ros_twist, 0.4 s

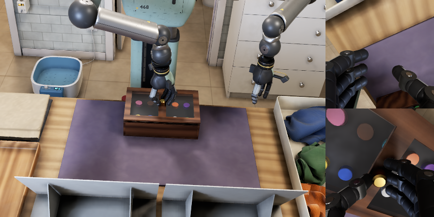R 380 33 122, -4 8 -100, -55 83 9, 17, tips 0 -19 145, 23 15 147, 0 16 147, -23 15 147. L 406 404 183, 0 0 -100, 86 -50 0, 35, tips 0 28 145, 23 -25 146, 0 -26 147, -23 -25 147. Base. Camera 1822 -46 1314, -76 4 -65, 1 100 6

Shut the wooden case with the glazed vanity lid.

right_twist: {linear: {x: 0.000, y: -0.003, z: -0.015}, angular: {x: 0.00, y: 0.00, z: -0.02}}
right_gripper: {position: 0.002}
right_thumb: {thumb_x: 0.000, thumb_y: 0.000, thumb_z: 0.000}
right_index: {index_x: 0.000, index_y: 0.000, index_z: 0.000}
right_middle: {middle_x: 0.000, middle_y: 0.000, middle_z: 0.000}
right_ring: {ring_x: 0.000, ring_y: 0.000, ring_z: 0.000}
left_twist: {linear: {x: 0.000, y: 0.000, z: 0.000}, angular: {x: 0.00, y: 0.00, z: 0.00}}
left_gripper: {position: 0.035}
left_thumb: {thumb_x: 0.000, thumb_y: 0.000, thumb_z: 0.000}
left_index: {index_x: 0.000, index_y: 0.000, index_z: 0.000}
left_middle: {middle_x: 0.000, middle_y: 0.000, middle_z: 0.000}
left_ring: {ring_x: 0.000, ring_y: 0.000, ring_z: 0.000}
cmd_vel: {linear: {x: 0.000, y: 0.000}, angular: {z: 0.000}}
